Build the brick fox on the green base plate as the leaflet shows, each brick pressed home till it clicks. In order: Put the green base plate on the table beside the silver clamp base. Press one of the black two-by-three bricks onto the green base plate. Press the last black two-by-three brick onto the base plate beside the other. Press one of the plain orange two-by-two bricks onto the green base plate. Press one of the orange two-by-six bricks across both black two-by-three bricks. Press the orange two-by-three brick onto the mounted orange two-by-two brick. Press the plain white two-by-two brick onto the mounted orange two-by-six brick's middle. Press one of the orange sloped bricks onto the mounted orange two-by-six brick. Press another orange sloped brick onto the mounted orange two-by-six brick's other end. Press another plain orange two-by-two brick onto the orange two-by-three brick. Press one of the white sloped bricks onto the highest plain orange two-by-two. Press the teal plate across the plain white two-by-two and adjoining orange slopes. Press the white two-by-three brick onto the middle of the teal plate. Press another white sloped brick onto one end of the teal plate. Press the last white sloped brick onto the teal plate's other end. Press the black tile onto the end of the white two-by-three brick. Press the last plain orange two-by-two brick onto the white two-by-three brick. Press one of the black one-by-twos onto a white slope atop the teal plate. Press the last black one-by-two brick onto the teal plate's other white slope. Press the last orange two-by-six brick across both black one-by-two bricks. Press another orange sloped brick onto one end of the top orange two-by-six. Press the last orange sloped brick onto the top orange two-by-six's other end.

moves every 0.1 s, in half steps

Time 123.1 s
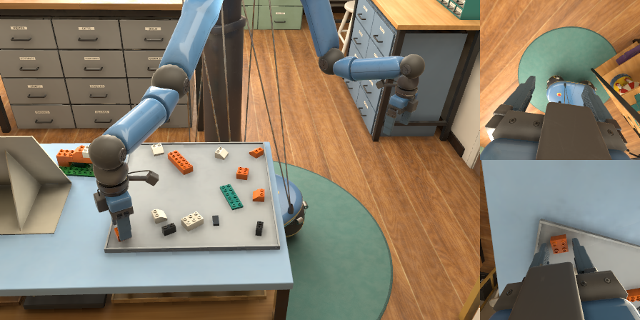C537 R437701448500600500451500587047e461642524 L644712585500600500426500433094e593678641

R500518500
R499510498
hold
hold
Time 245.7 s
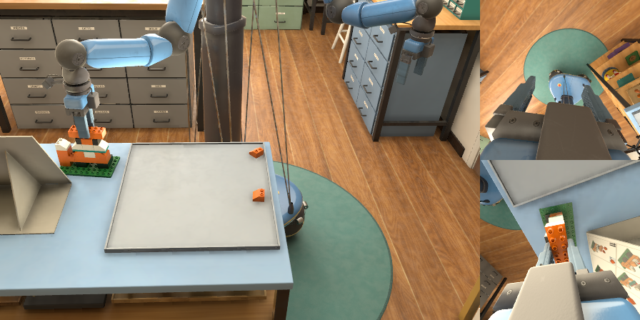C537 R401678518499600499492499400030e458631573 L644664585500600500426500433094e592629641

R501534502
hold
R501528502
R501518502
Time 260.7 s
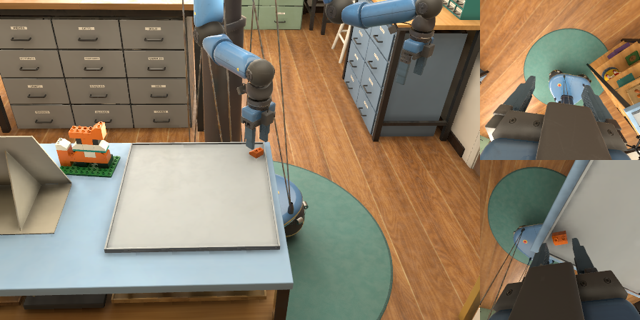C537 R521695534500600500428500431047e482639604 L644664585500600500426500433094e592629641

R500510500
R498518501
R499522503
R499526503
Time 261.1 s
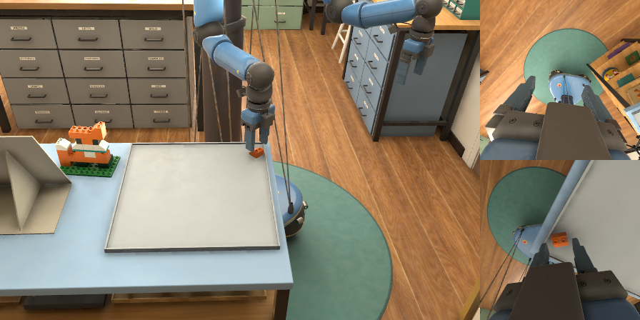C537 R521698535500600500428500431047e482639604 L644664585500600500426500433094e592629641

R500528500
R500526500498500501474
R500518500
R500512500500500500500
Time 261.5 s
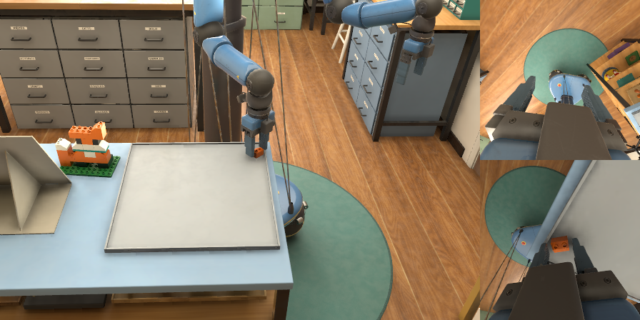C537 R521703535500600500428500431047e482639604 L644664585500600500426500433094e592629641

hold
hold
R500502500500500500469
hold
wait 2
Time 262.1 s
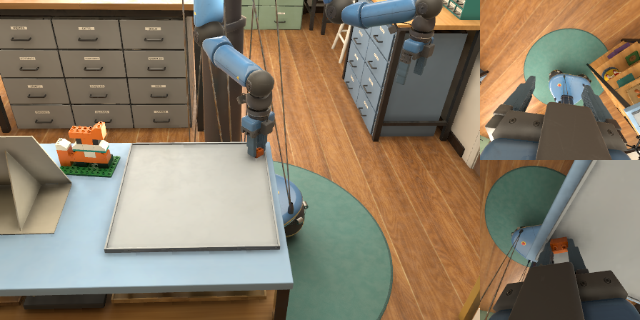C537 R521703535500600500428500431030e482639604 L644664585500600500426500433094e592629641

R500482500
R497460499
R483448500500504500500
R463444496500512500500
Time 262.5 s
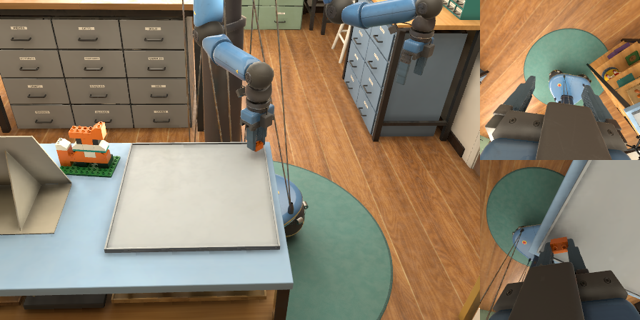C537 R520696534500600500427500431030e482639605 L644664585500600500426500433094e592629641

R437446493500526500500
R413454490501538502500
R400464489501548502500
R397470488501554502500
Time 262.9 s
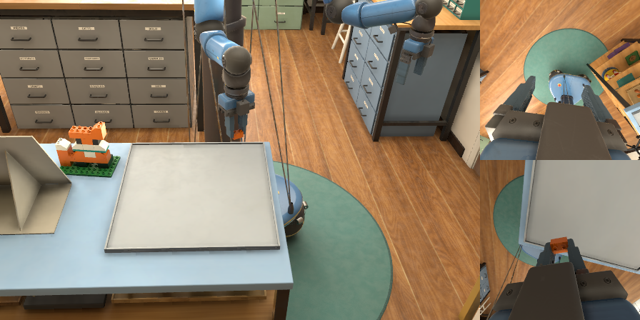C537 R502685532501600500412501453030e482639609 L644664585500600500426500433094e592629641

R397472488501558502500
R396472487501562502500
R396472487499564503500
R396472487499566503500
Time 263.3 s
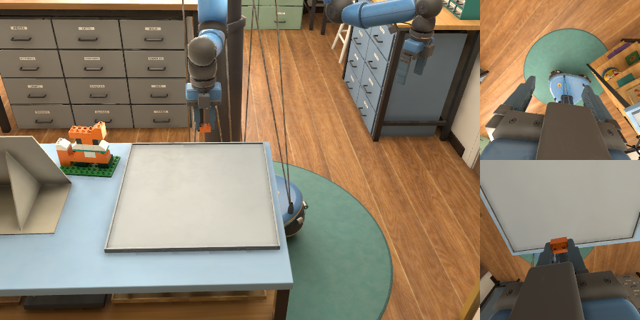C537 R480678530501600500400501497030e486639607 L644664585500600500426500433094e592629641

R396476487501568502500
R394482488501568502500
R393492486499570503500
R393496486498570504500
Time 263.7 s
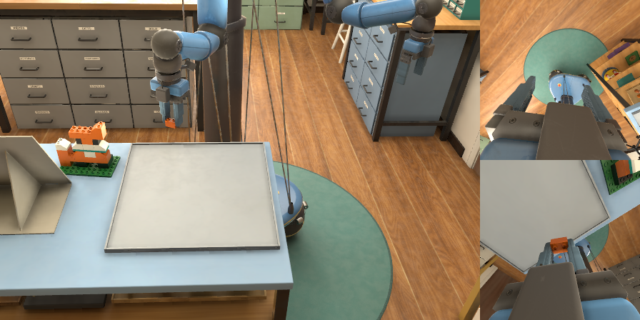C537 R457673527501600500412501547030e485639599 L644664585500600500426500433094e592629641

R395492485495568503500
R399482484493566505500
R400472486492564506500
R398466486489562505500
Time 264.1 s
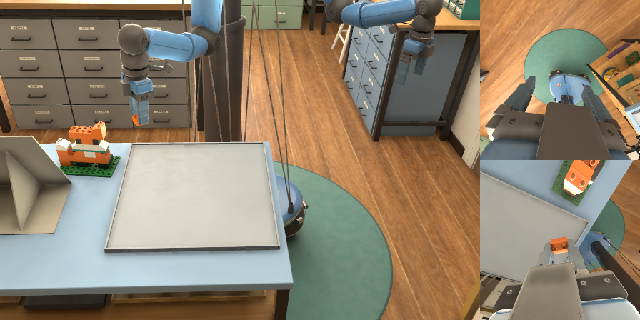C537 R435669524497600495446502584030e478638589 L644664585500600500426500433094e592629641

R394472488492560503500
R394484488499558498500
R394496488504554495500
R397502488505550494500
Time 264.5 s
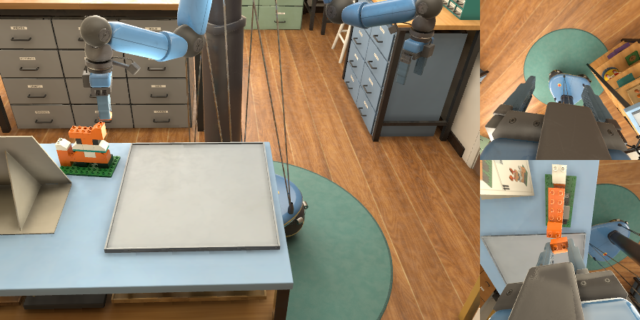C537 R412664521496600495487504599030e466635579 L644664585500600500426500433094e593629641

R408496490505536494500
R424488492507522495500
R448496495505510497500
R467510498
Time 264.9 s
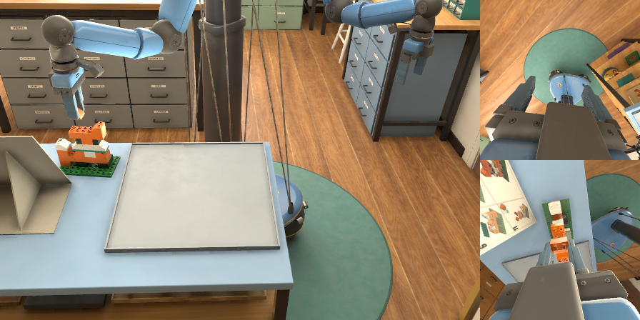C537 R395663519500600500507500600030e453628570 L644664585500600500426500433094e592629641

R484516499
R494516499
R500512500
R500508500
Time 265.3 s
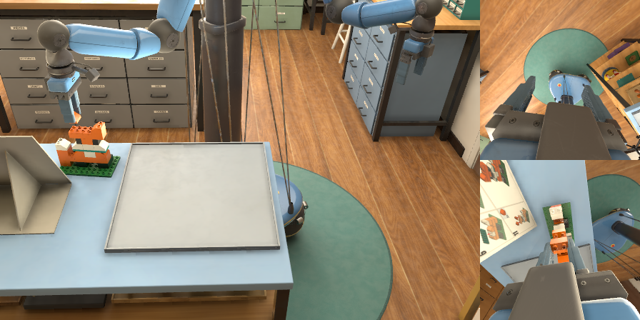C537 R393666519500600500507500600030e452628570 L644664585500600500426500433094e592629641

hold
hold
hold
R503512501500502500500
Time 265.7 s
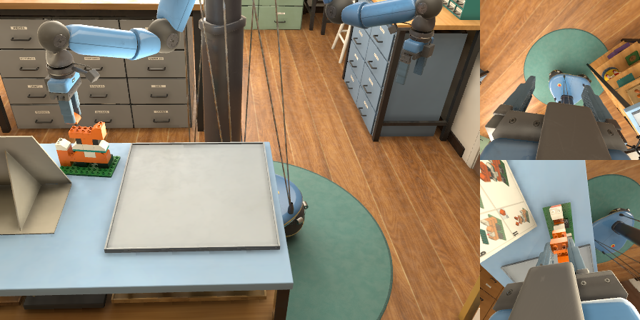C537 R393666519500600500507500600030e452628570 L644664585500600500426500433094e592629641

R503522501
R500524500
R500522500
R500520500
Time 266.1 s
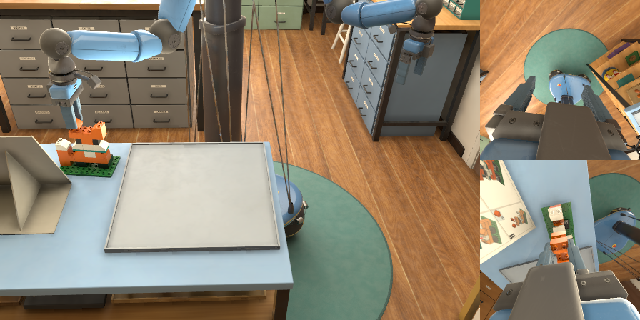C537 R393671519500600500507500600030e452628571 L644664585500600500426500433094e592629641

R500516500
R500516500
R500518500
R500522500
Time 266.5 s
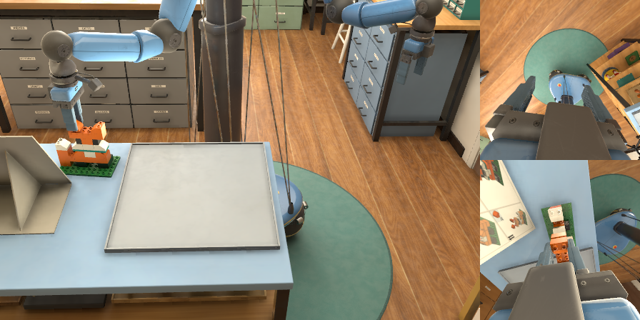C537 R393672519499600500507500600030e453628571 L644664585500600500426500433094e592629641

R500524500
R500526500
R500524500
R500510500
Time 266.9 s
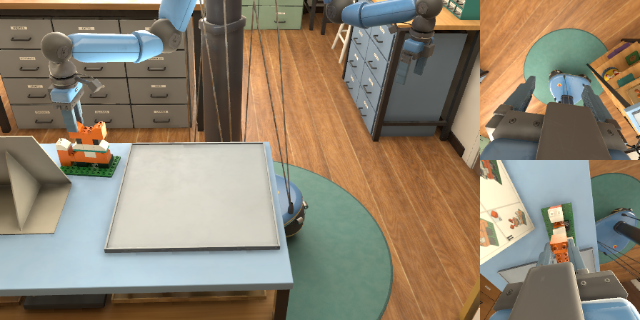C537 R393673519500600500507500600030e453628571 L644664585500600500426500433094e592629641

R500504500
R500502500
hold
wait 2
R500502500500500500510
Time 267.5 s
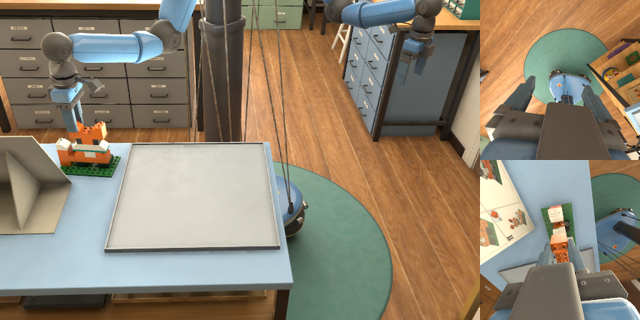C537 R393673519500600500507500600030e453629571 L644664585500600500426500433094e592629641

R500502500500500500509
hold
hold
hold
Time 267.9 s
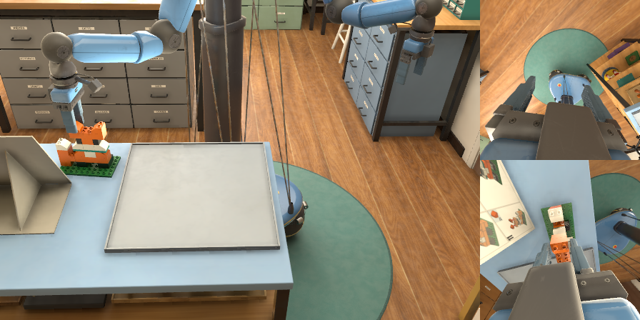C537 R393673519500600500507500600039e453629571 L644664585500600500426500433094e592629641

hold
R498494501
R498476501
R507462500500500500540
